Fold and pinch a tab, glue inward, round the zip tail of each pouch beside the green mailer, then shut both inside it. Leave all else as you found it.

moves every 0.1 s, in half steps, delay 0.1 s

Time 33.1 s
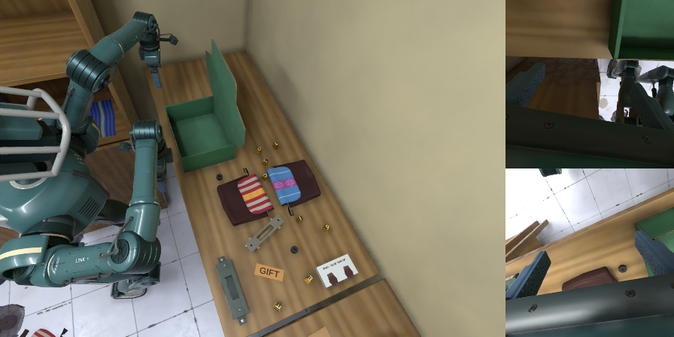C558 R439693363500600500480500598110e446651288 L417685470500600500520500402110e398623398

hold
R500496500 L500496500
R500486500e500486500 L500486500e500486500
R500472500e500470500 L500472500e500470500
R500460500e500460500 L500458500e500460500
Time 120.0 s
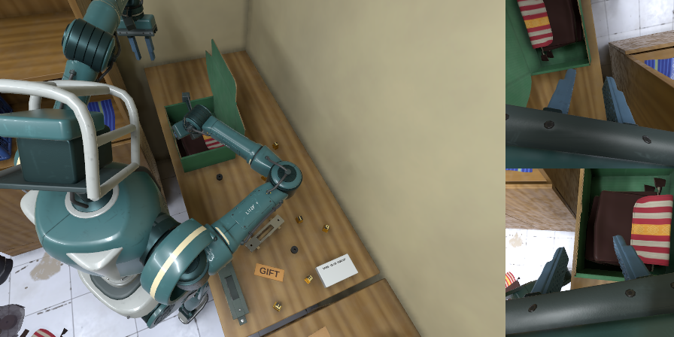C558 R450689408464582545578500562060e530650338 L419647446508599485400508502036e417591380

R500448500e500452500 L500448500e497454501
R500448500e500452500 L500450500e497456501
R500456500e500458500 L500456500e500460500
R500462500e500462500 L500462500e500460500
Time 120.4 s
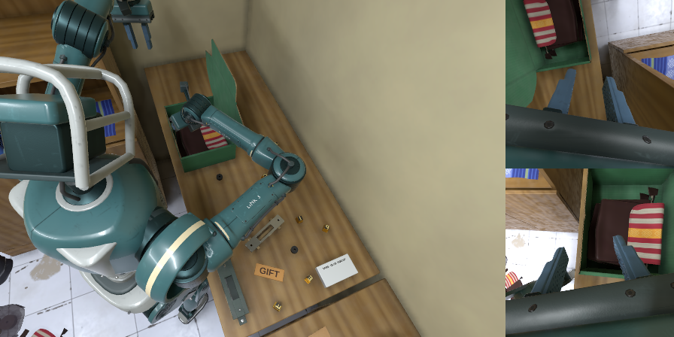C558 R450677407464582545578500562060e530638338 L419635446508599485400508501036e417580380

R500472500e500466500 L500470500e502460501
R500486500e501480498 Le502474501
Re500494500
hold
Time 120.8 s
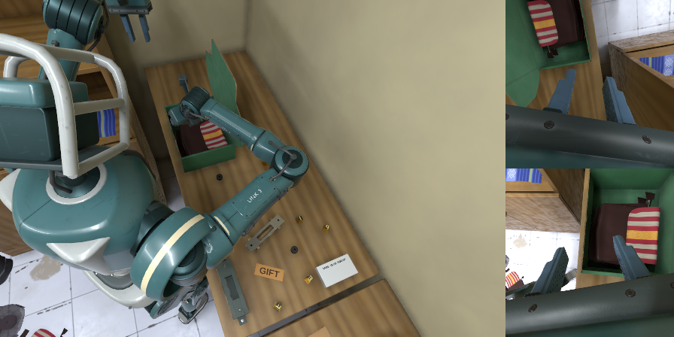C558 R450673407464582545578500562060e530634338 L419631446508599485400508502036e417574380

hold
hold
B500500499
B500501492
R500500500 B499502478
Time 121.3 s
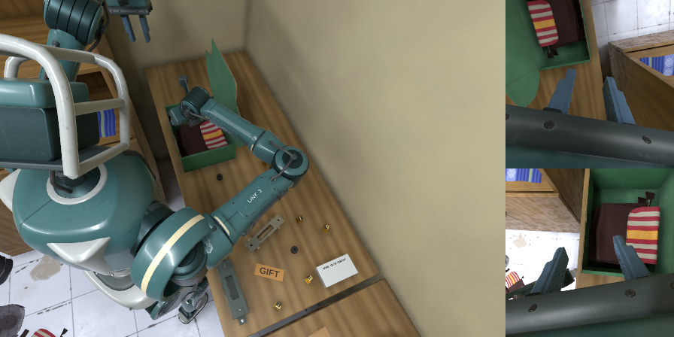C558 R450673407464582545578500562060e530634338 L419631446508599485400508502036e417574380

B499504462
B499505448
B499506438
B499506431
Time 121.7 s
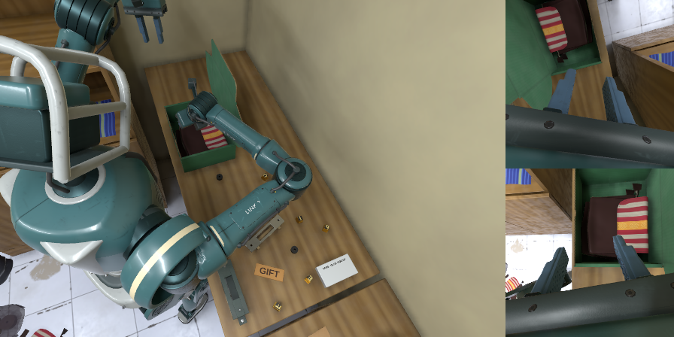C558 R461673404470582549586500552060e532634322 L436631446506599484401508514036e427574380

B499506430
B499506432
B498506437
B499506447
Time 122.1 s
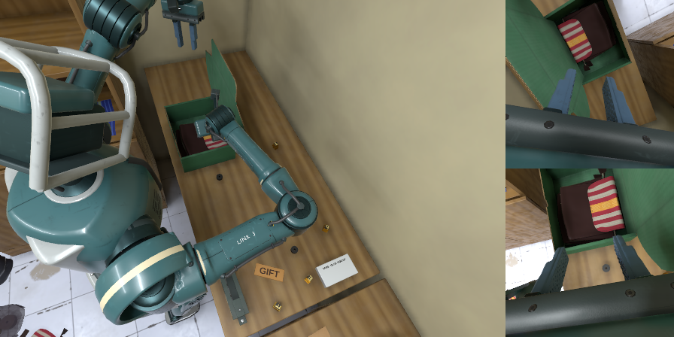C558 R478673395481582554594500533060e531634300 L462631441502599483406508534036e440574379

B499504460
B500502475
B500501489
hold
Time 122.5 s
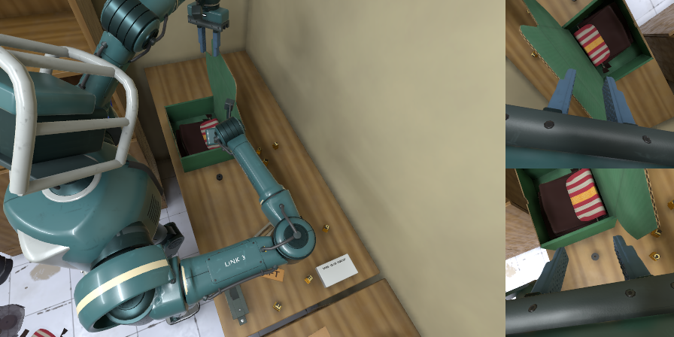C558 R486673389487582556597500523060e529634292 L475631437500599483411508544036e445574378

hold
hold
hold
hold
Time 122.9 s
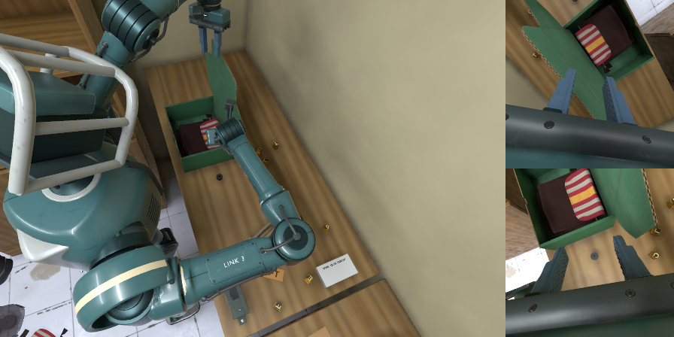C558 R486673389487582556597500523060e529634292 L475631437501599483410508544036e445574378

hold
R504500495502500501480 L495504507500498500500
R530500473517494507500 L474520533503486503500
R559498450533490513500 L449540563505474504500
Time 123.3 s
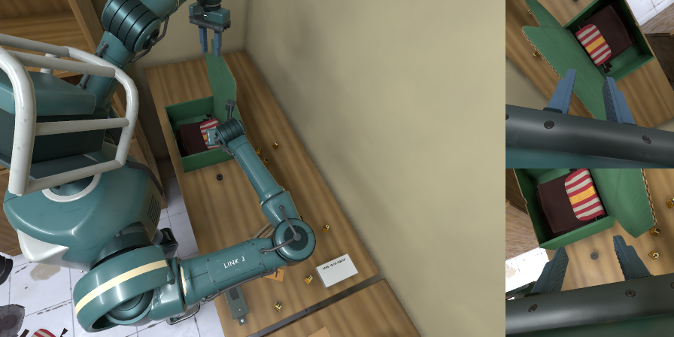C558 R486673389487582556597500523058e529634291 L475631437501599483410508543036e445574378

R572500443541488516500 L439550577507468505500
R566500453542488515500 L436550578507468505500e514528546
R555506481542488515500 L433550581509468506500e511530552
R543514511542490513500 L435550582509468506500
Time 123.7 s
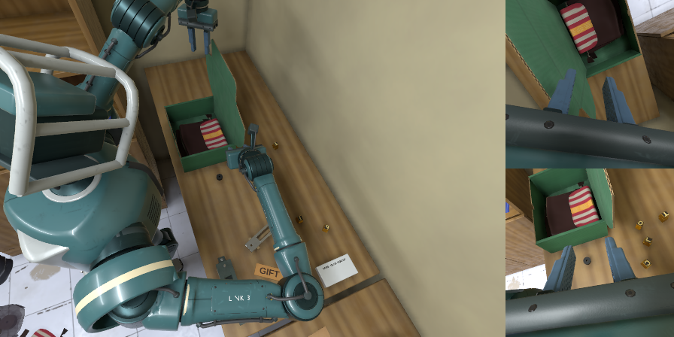C558 R501673377473558576595502532040e532650261 L461642455501599488402503521036e446580390

R529524552542492513500 L442548580507468503500
R514528577541492510500 L447548578507468503500
R502520559527496507500 L461544575507466503500
R500508522 L482538571507466503500
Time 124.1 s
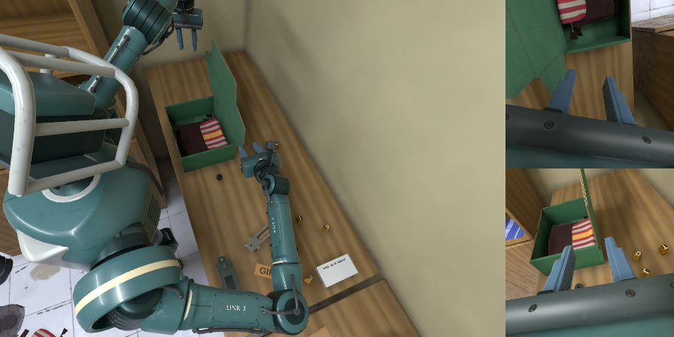C558 R507678388463531588592501539040e527667265 L449652472500600493400500497036e445587403

L513534570510468502500
L542532573510468502500
L565526569508468501500
R499500502 L576522563506470500500
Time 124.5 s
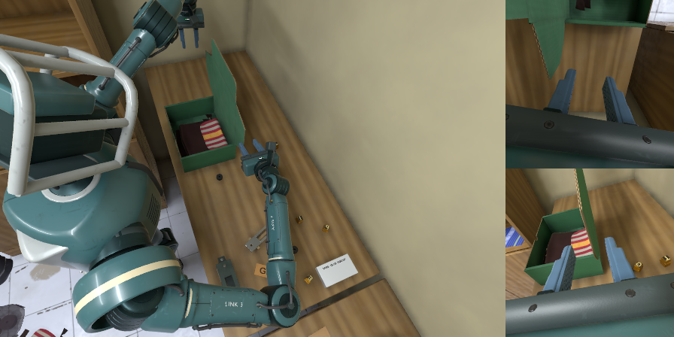C558 R507678389463529588592500538040e527668265 L453659487499600499404499472036e445600415

L555512539504480500500
L523506513
hold
L501498498
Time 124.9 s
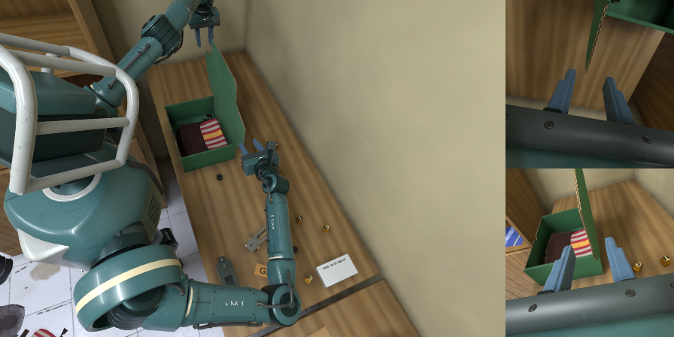C558 R507678390463529588592500538040e527668266 L463662494499600501408499461036e443608421

hold
Re511476500
Re520452499
Re522442500
